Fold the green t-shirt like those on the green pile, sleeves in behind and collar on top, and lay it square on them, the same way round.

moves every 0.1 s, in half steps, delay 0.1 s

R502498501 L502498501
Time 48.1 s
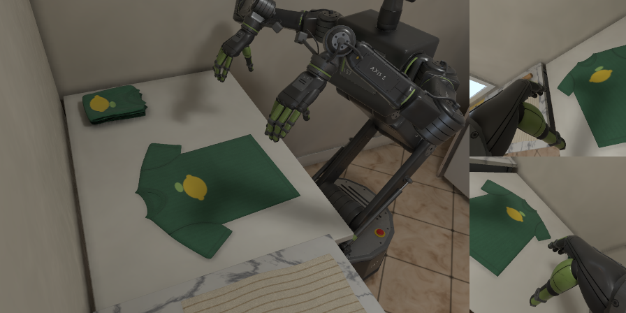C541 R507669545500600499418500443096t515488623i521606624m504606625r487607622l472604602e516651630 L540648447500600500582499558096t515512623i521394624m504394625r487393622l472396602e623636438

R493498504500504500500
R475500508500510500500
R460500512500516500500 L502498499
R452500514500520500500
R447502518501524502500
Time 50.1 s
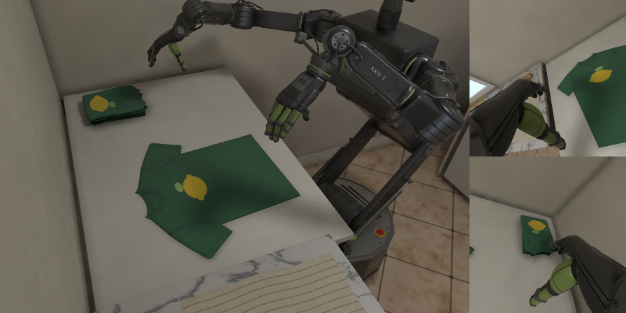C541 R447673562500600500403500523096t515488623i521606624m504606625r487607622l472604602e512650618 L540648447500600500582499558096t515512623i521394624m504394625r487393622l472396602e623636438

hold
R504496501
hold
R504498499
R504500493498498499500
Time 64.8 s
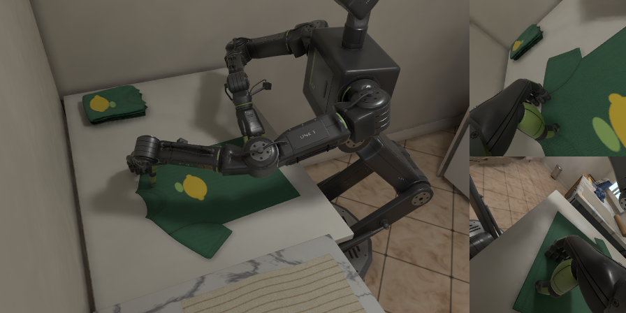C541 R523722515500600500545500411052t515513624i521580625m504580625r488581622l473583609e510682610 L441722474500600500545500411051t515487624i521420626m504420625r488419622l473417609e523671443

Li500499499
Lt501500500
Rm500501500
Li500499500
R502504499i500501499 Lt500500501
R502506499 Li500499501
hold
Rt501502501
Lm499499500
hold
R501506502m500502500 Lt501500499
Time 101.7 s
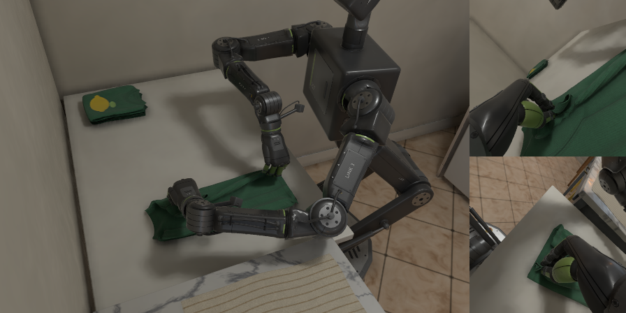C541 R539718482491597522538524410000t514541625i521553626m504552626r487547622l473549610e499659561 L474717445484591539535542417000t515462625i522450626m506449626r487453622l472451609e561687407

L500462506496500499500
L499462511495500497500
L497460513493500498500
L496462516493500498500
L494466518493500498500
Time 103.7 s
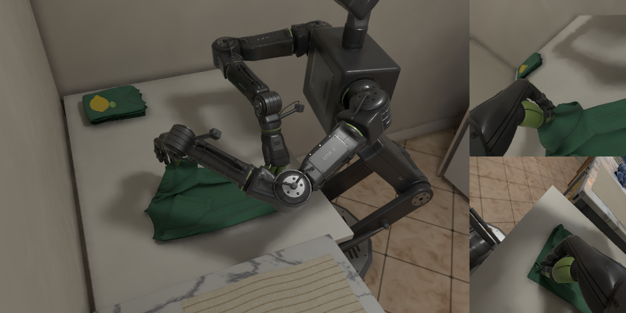C541 R539718482491597522537524410000t514541625i521553626m504552626r487547622l473549610e499659560 L463703473494599513538514409000t515462625i522450626m506449625r487453622l472451609e540676418

hold
L502498501
hold
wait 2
L504496493
L509496485502500501500
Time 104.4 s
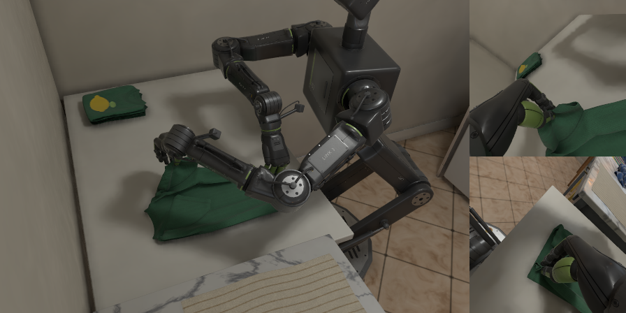C541 R539718482491597522538524410000t514541625i521553626m504552626r487547622l473549610e499659560 L463703473494599513538515409000t515462625i522450626m506449625r487453622l472451609e540676418

L511496480507500502500
L513496480507500502500
L512496476507500502500
R501498504 L514498476509502502500
L515498471509500504500
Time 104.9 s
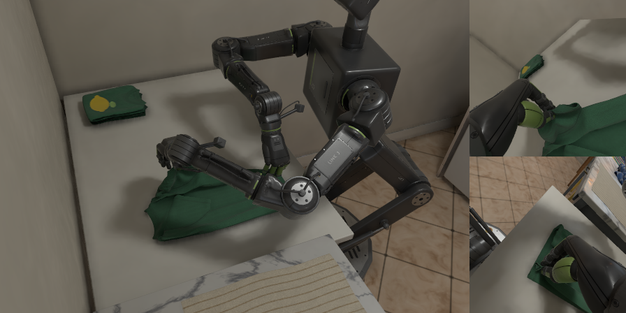C541 R539718482491597522538524410000t514541625i521553626m504552626r487547622l473549610e499659560 L466702467492598519538521410000t515462625i522450626m506449625r487453622l472451609e545677414

L515500471509500504500
L516504467509500504500
L516508467509500504500
L516512465509500504500
L516516465511500503500
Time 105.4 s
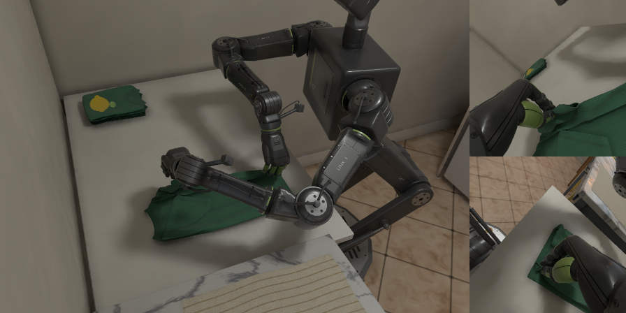C541 R539718482491597522538524410000t514541625i521553626m504552626r487547622l473549610e499659561 L470704458488595528537531412000t515462625i522450626m506449626r487453622l472451609e552681409

L515518469511500503500
L516518473509500504500e524508488
L512520476507500504500
L511522479507500502500
L510522481507500502500
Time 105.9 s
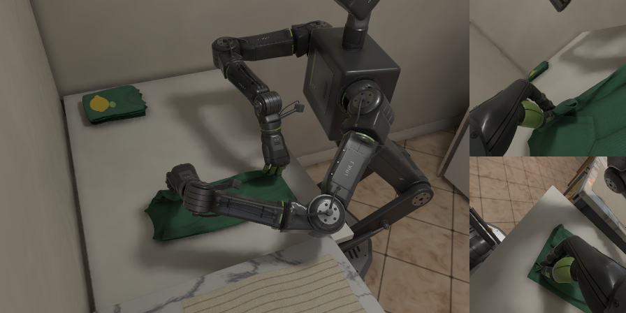C541 R539718483491597522538524410000t514541625i521553626m504552626r487547622l473549610e499659561 L474710450484592537536540415000t515462625i522450626m506449626r487453622l472451609e560684406

L508520483507500502500
L509520485505500503500
L508518490505500503500
L505508495
hold
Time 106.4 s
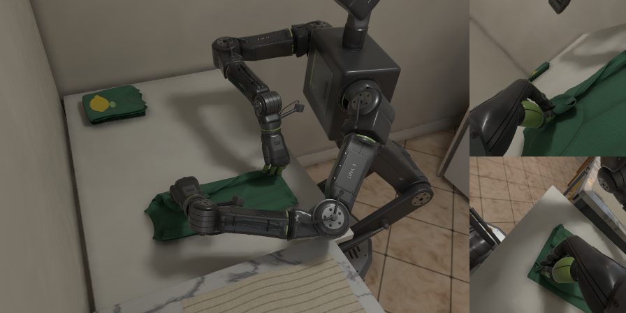C541 R539718482491597522538524410000t514541625i521553626m504552626r487547622l473549610e499659561 L476716445482589542535546418000t515462625i522449626m506449626r487453622l472451609e563687406

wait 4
Rt506537480i498478490m501490495r500501500l499500500 L501498502t505462480i496522489r500499500l500499500
R500498500t504523489i499489495m500499497r499508501l498507501 L501500502t503476489i498511495m499501497r499492501l499493501
Rt502497498i500508500m499511500r499517502l498516501 L503500503t501502498i499491500m498486500r499480501l498482501
R502500499t501479500i500518500m499517500r499523501l500523500 L505500503t500519500i499478500m498480500r499477500l500475500
R502500499t501475500i500521499m500521500r501517500l501521499 L504500501t501523500i499479500m499483500r500483500l501481499
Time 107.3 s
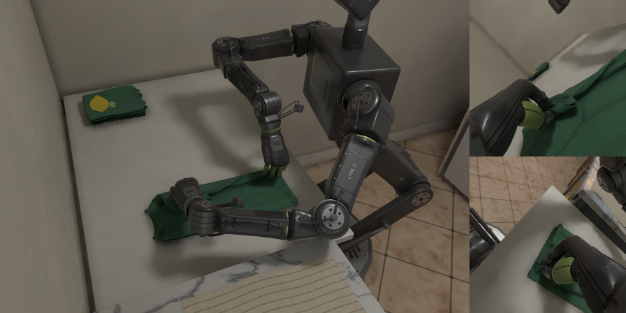C541 R539718482491597522537524410001t514541623i521556626m504558625r486558623l471559611e499659561 L476716446482589542535545418001t514460623i522445626m504442625r486441623l470440610e563688406

R502500499i500517499m500514500r502508498l501512499 L502500499i499482499m500487500r501491499
R501500498t500492500i500507499r501507498l501506499 L502500499t500508500i499493499m500494500r501494499l501495499
R503500497t500499500m500501500r500505499 L504500499t500501500l501497500
R503498495 L505500497
R505500495 L505500495i500501500
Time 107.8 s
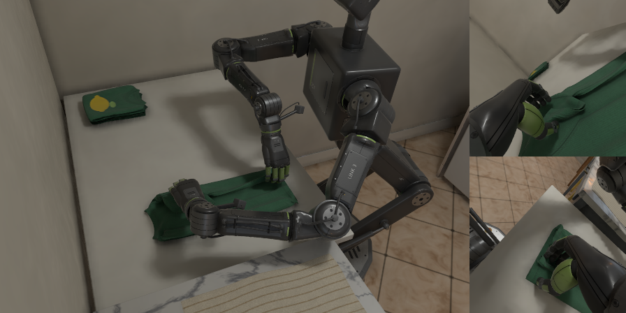C541 R539719481491597522538524410041t515519624i521575625m504575625r487574621l472576609e499660560 L476717445482589542535546418041t515482624i521425625m504426625r487426621l472423609e564688406

R506500490498500499500 L506500492498500499500
R507500488 L507500488496500499500
R507498486496500499500 L508498483496500499500
R508498483494500500500 L510498481495500497500
R510498483493500498500 L511496479493500498500
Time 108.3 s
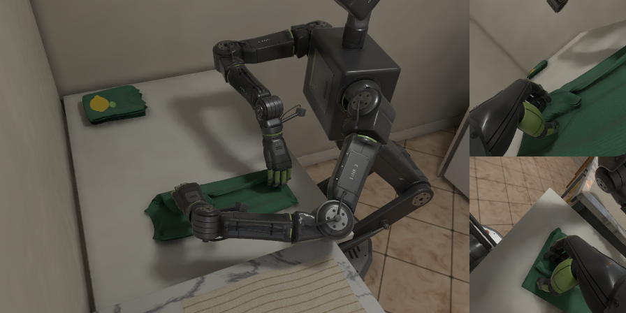C541 R540719477492598520538521410041t515519624i521575625m504575625r487575622l472576609e500661557 L478717441483590540535543417040t515481624i521426625m504426625r487425621l473423609e565687405

R511498480495500497500e505518488 L512496476491500496500
R511498479495500497500e508524483 L512496474489500497500
R510496477493500498500e509526485 L512498474489500497500
R511496479493500498500e507520488 L512496474488500495500
R510494481491500498500 L512494474486500493500
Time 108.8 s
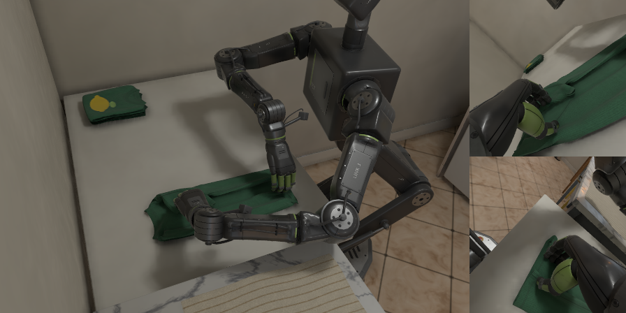C541 R543719471495599515538516409041t515519624i521575625m504574625r487575622l472576609e501666554 L481717433487594531537534413040t515481624i521426625m504426625r487425621l473423609e567684403

R510490483489500497500 L512490474484500494500
R509484485489500497500 L512484476484502494500
R506480490491500496500 L510480483484500494500
R505478495491500496500 L506478490486500495500
R502476499493500498500 L503474497489500497500
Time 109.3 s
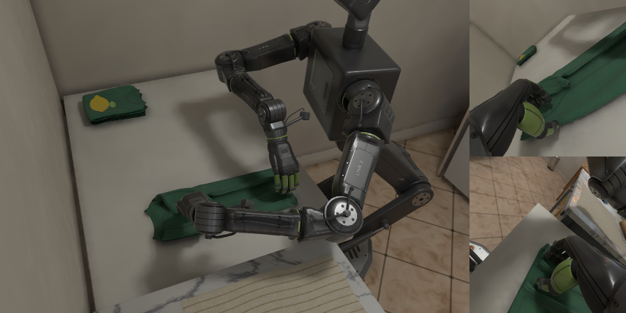C541 R545716466498600506539506408041t515519624i521575625m504574625r487575622l472576609e502668553 L484714426493598517538519410040t515481624i521426625m504426625r487425621l473423609e567679400

R501472502496500499500 L505472503491500496500
R499470504496500499500e493474506 L504468507493500498500
R500468508496500499500e492474510 L504466507493500498500
R499466511e494482510 L506466507
R499466511498500499500e496484507 L506466509496500499500
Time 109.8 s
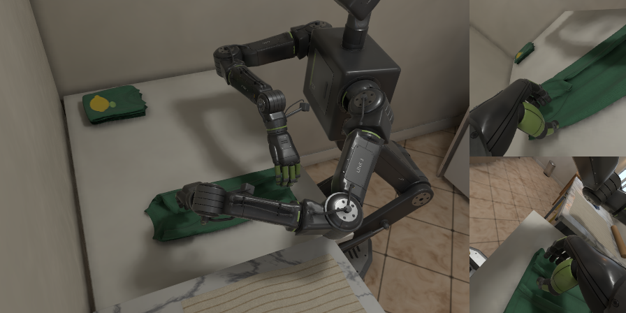C541 R545708466499600501539501408041t515519624i521575625m504574625r487575622l472576609e501664555 L485707426496599510538511408040t515481624i521426625m504426625r487425621l473423609e566675399

R499468511 L504464509e497480495
R497470511 L504468509498500499500e497482497
R498480509 L504480507
L503492503
hold
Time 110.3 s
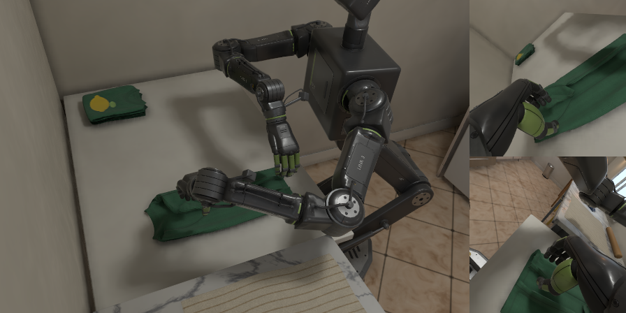C541 R544701468500600500539500408041t515519624i521575625m504574625r487575622l472576609e499660558 L486700428497600508539509408040t515481624i521426625m504426625r487425621l473423609e565671399

hold
L492502518493500498500
L482508536484500494500
L478512543482500492500
L478514541482500494500
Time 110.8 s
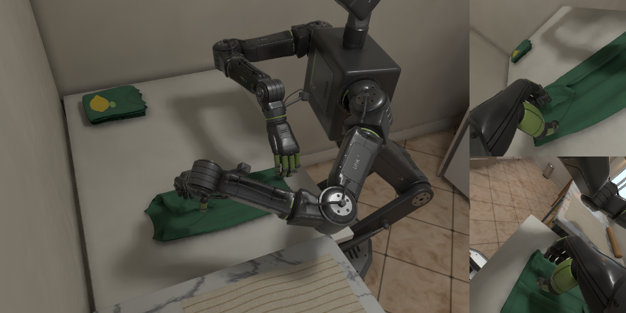C541 R544701468500600500539500408041t515519624i521575625m504574625r487575622l472576609e499660558 L483702432500600501539501408040t515481624i521426625m504426625r487425621l473423609e562671400

L481516538482500494500
L482516536482500494500
L485518531484500494500
L488520526486500495500
L493524520489500497500
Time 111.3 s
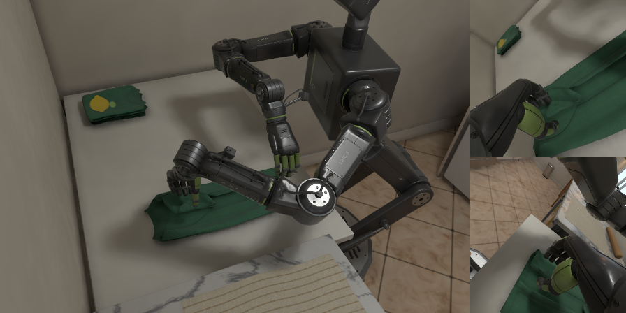C541 R544702468500600500539500408041t515519624i521575625m504574625r487575622l472576609e499660558 L478707440507599485538483409040t515481624i521426625m504426625r487425621l473423609e551672406

L494526516491500496500
L495528514491500496500
L497526513493500498500
L500518506496500499500
L501508498
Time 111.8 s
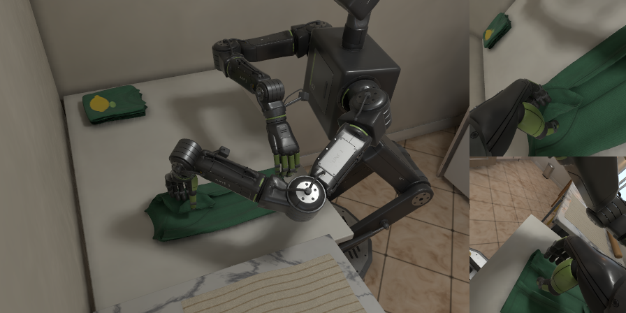C541 R544702468500600500539500408041t515519624i521575625m504574625r487575622l472576609e500660558 L476715444510597477538475411040t515481624i521426625m504426625r487425621l473423609e547674410

L507502486
L512500474
L517500469
L516498465
L516498465
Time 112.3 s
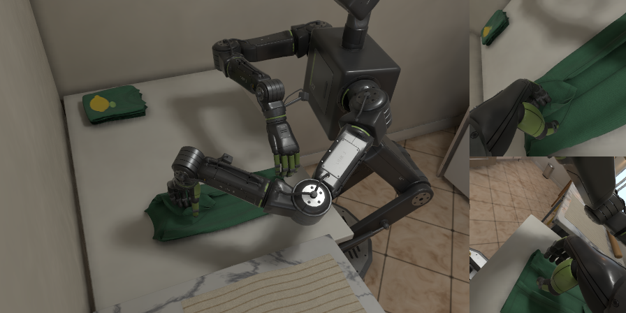C541 R544702468500600500539500408041t515519624i521575625m504574625r487575622l472576609e500660558 L479716437510597476538475411040t515481624i521426625m504426625r487425621l473423609e550674408

L517498463
L517498463
L516498465
L515494471
L515488479502500501500
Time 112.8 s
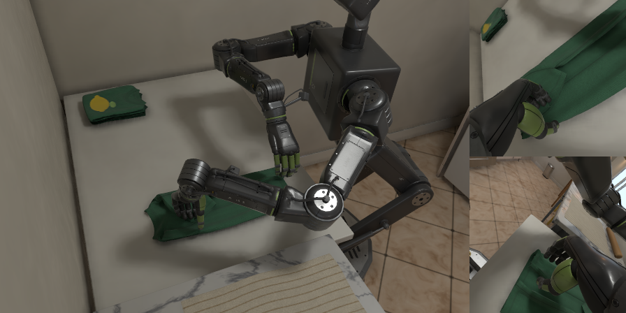C541 R544702468500600500539500408041t515519624i521575625m504574625r487575622l472576609e499660558 L483716427510597477538475411040t515481624i521426625m504426625r487425621l473423609e556673404

L517476485507498504500
L518462489512496505500e528486480
L519458493514496507500e530484480
L521458494514494507500
L522462496512492505500
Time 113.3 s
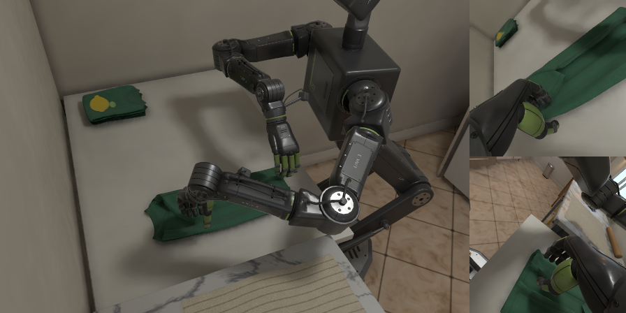C541 R544701468500600500539500408041t515519624i521575625m504574625r487575622l472576609e499660558 L488708424505599486541485410040t515481624i521426625m504426625r487425621l473423609e563671399

L523466500509490504500
L525470502509488504500
L528470503509486504500
L528470505507484504500
L527472508507484502500
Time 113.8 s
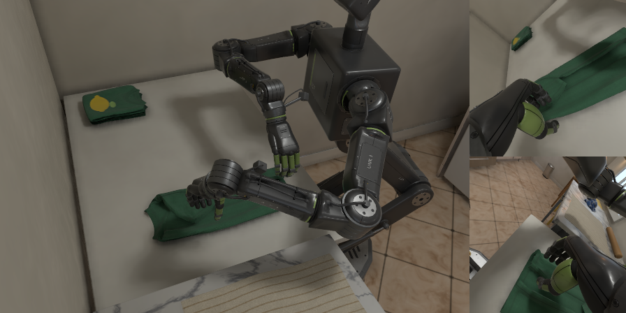C541 R544702468500600500539500408041t515519624i521575625m504574625r487575622l472576609e499660558 L494700424502600496552495414040t515481624i521426625m504426625r487425621l473423609e573668395

L527474508507484502500
L525478508505486503500
L516486506502492501500
hold
hold
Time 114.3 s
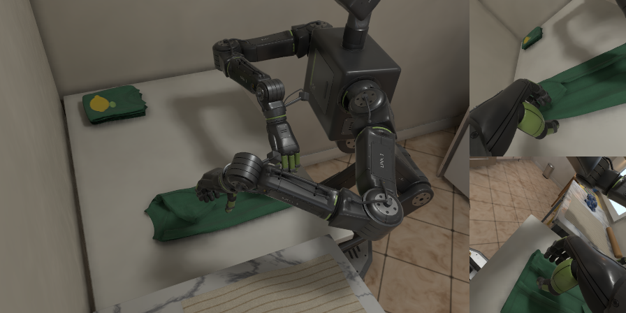C541 R544701468500600500539500408041t515519624i521575625m504574625r487575622l472576609e499660558 L499695425500600500561500421040t515481624i521426625m504426625r487425621l473423609e582665392

hold
B499500501
B492504510
B478509525
B464514541
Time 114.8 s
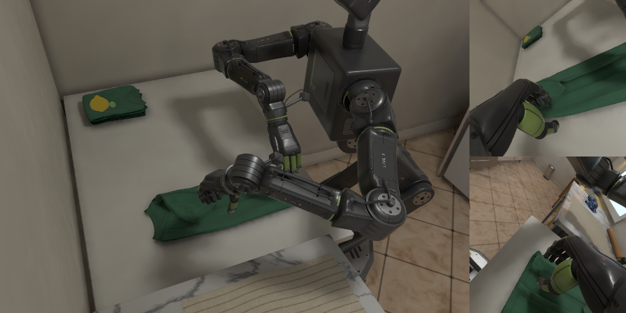C541 R547702467501600500541500409041t515519624i521575625m504574625r487575622l472576609e500660556 L503695423501600500563499422040t515481624i521426625m504426625r487425621l473423609e585665392

B456518551
B454519552
B459516546
B470512534
B485506518
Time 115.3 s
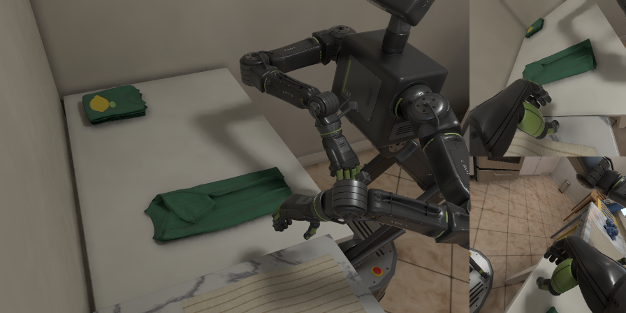C541 R585701455499600501557501418041t515519624i521575625m504574625r487575622l472576609e520660535 L550695404499600500576501435040t515481624i521426625m504426625r487425621l473423609e632665388

hold
hold
hold
hold
hold
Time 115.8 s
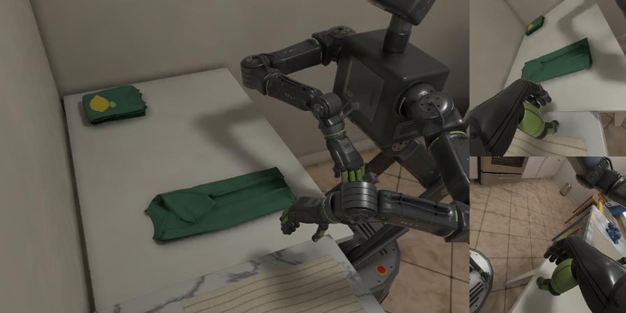C541 R586702455500600500558500418041t515519624i521575625m504574625r487575622l472576609e523660533 L551695403500600500577500436040t515481624i521426625m504426625r487425621l473423609e640665388

hold
hold
hold
R493500506500506500500 L501500510500496500500
R488500511498512499500 L503502518501494502500
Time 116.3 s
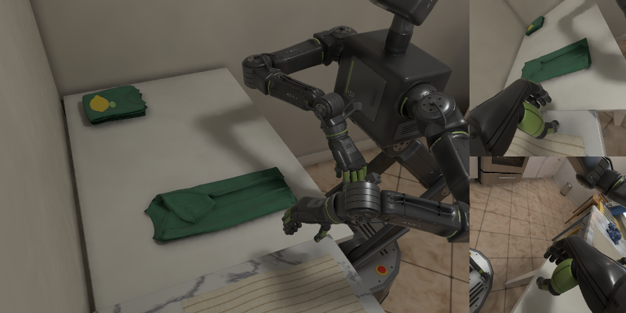C541 R587702455500600500557500418041t515519624i521575625m504574625r487575622l472576609e524660532 L552695403500600500577500436040t515481624i521426625m504426625r487425621l473423609e640665388

R483502515498516499500 L502504524502492501500
R480504518498518499500 L501504527502490501500
R478504518498520499500 L499504527502490501500
R475504517498522499500 L499506529502488501500
R472504518499524498500 L500508531502488501500
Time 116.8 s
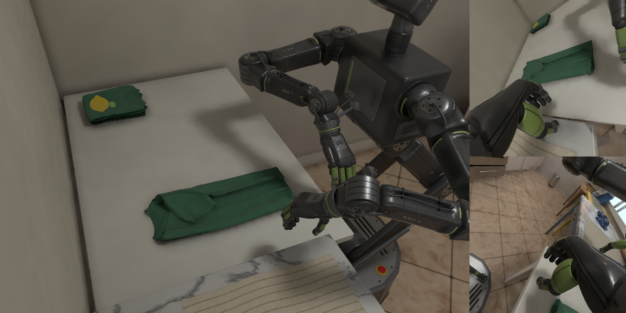C541 R581703458501600498543498410041t515519624i521575625m504574625r487575622l472576609e521661539 L552697410499600502582502443040t515481624i521426625m504426625r487425621l473423609e643665388

R471504522499526498500 L500508533502488501500
R471504522498526499500 L501508535502486501500
R469504523498528499500 L499508537502486501500
R467506523498528499500 L500508539502486501500
R467506523498530499500 L500508541502484501500
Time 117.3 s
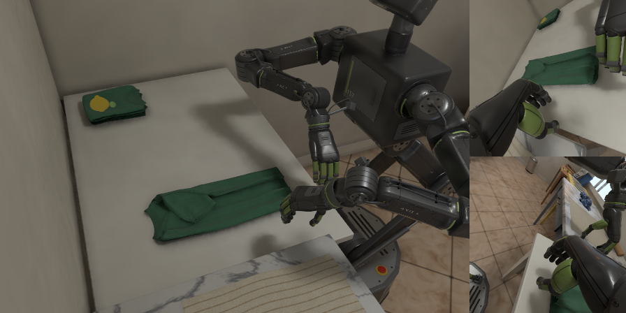C541 R572704463502600496518496402041t515519624i521575625m504574625r487575622l472576609e518663548 L551700419497600504589504454040t515481624i521426625m504426625r487425621l473423609e645665389

R467506523498530499500 L500510541502484501500
R465506524496530499500e496508534 L500510541504484501500
R463506526497532497500 L498510542505484503500
R463506526497532497500 L498510542503484503500
R463506524498532499500 L499510544502484501500
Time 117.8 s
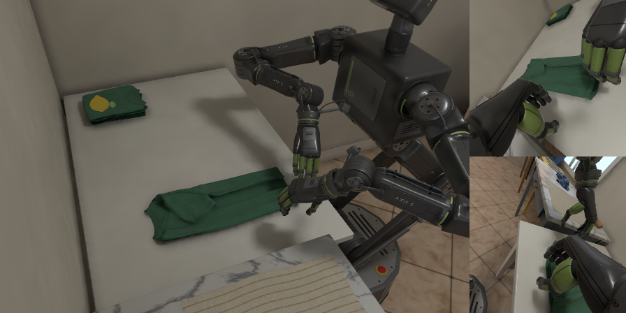C541 R562707469503600492488492401041t515519624i521575625m504574625r487575622l472576609e517667558 L550703429495600506595507469040t515481624i521426625m504426625r487425621l473423609e644666389

R465506526498532499500 L501510543502484501500
R465506526498530499500 L500510541502484501500
R467506523498530499500 L500510539504484501500
R466506521498530499500 L499510537504484501500
R468504521498528499500 L499508537502486501500
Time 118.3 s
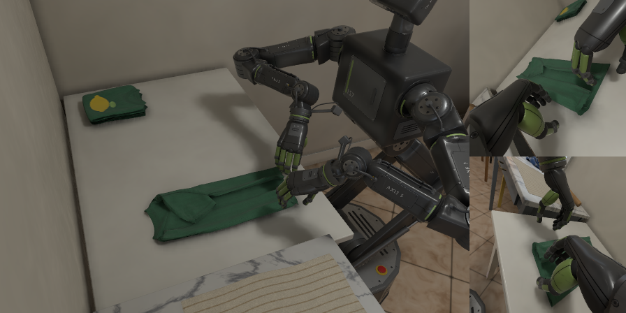C541 R552709475502599489459490409041t515519624i521575625m504574625r487575622l472576609e517671567 L550707440492599508598509484040t515481624i521426625m504426625r487425621l473423609e640671390

R471504522498526499500e501504520 L499508537502486501500
R471504522498526499500 L501508535502486501500
R472504520498524499500 L500508533502488501500
R475504517498522499500 L500506531502490501500
R479504516498520499500 L501506527500490500500e475518508
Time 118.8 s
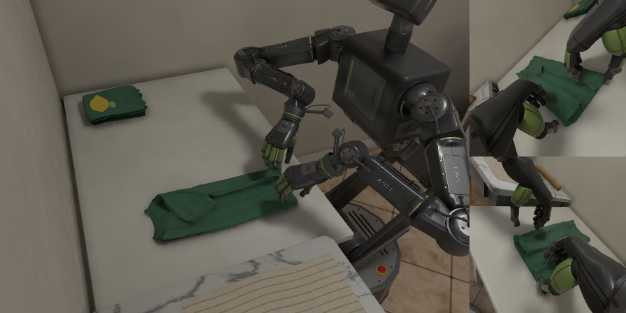C541 R543711480501599486438489422041t515519624i521575625m504574625r487575622l472576609e518673572 L549710449490599510599511497040t515481624i521426625m504426625r487425621l473423609e634678392

R479502516498518501500 L500506525500490500500e475516508
R481502515498516501500 L500504525502492501500
R485502512499514498500 L501502520502492501500
R494500508499508498500 L501500512
hold
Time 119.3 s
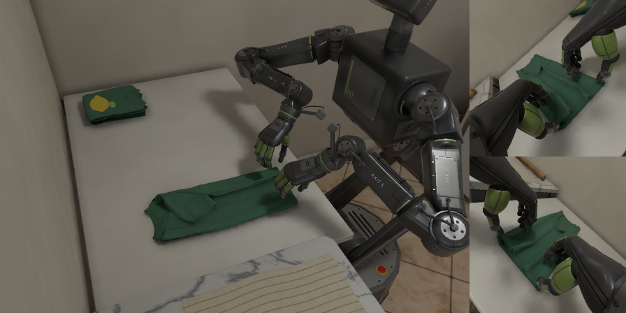C541 R538712483500599484427489433041t515519624i521575625m504574625r487575622l472576609e519675575 L549711455488599510599511506040t515481624i521426625m504426625r487425621l473423609e628683394

hold
R501498502501500502500
hold
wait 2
L502500501
hold
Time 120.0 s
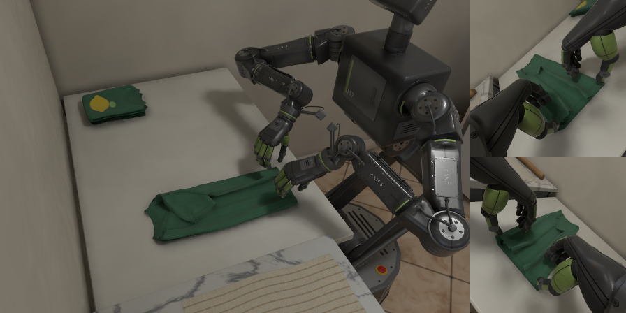C541 R538712484499599485426489433041t515519624i521575625m504574625r487575622l472576609e519675575 L549711455488599510599511506040t515481624i521426625m504426625r487425621l473423609e627684395

L502500501
hold
hold
hold
R502506499 L501504502
R502512499499500498500 L501512502499500498500
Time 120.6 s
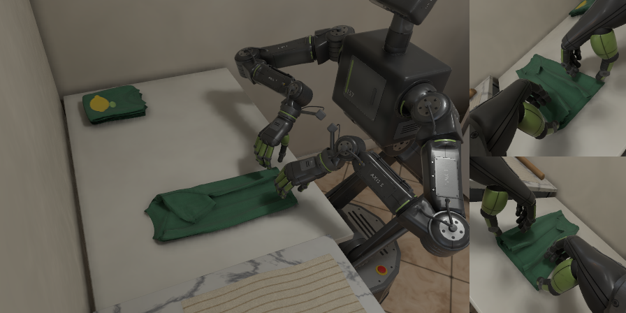C541 R538712483499599484426489433041t515519624i521575625m504574625r487575622l472576609e519675575 L549712455488599510599511506040t515481624i521426625m504426625r487425621l473423609e628684395

R500516500 L499516502
R498518501501500498500 L499518502
R500522500 L499522502501500498500
R500524500 L499524502
R500522500499500498500 L499522502
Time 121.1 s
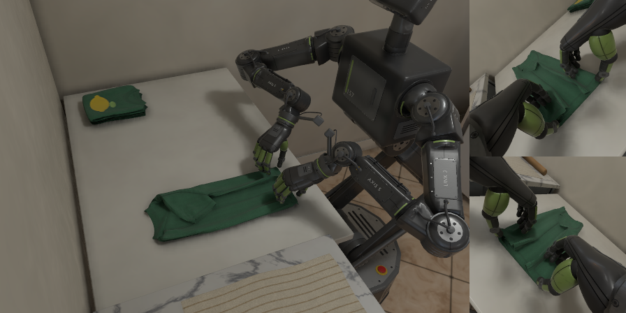C541 R537718483501599485426491433041t515519624i521575625m504574625r487575622l472576609e520678576 L548718455490599511599509506040t515481624i521426625m504426625r487425621l473423609e628686396

R501520502501500498500e501504502 L499520502500500500500
R501516502 L499516502501500498500
R500512500 L501512502
R500510500
R501510502 L501508502
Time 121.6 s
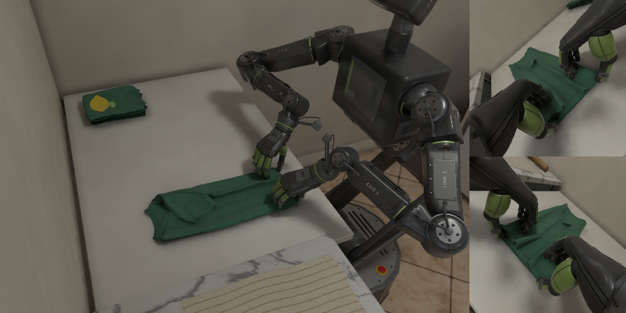C541 R537721483502599486426492433041t515519624i521575625m504574625r487575622l472576609e520680576 L548722456491599512599508506040t515481624i521426625m504426625r487425621l473423609e629688396

hold
hold
Rt500505500i500496500m500495500r500495500l500495500 Lt500496500i500504500m500505500r500505500l500504500
R498510501500500500500
Ri500496500m500495500r500495500l500495500 Li500504500l500505500
Rt500504500i500496500m500495500r500495500l500495500 Lt500496500i500504500m500504500r500505500l500505500
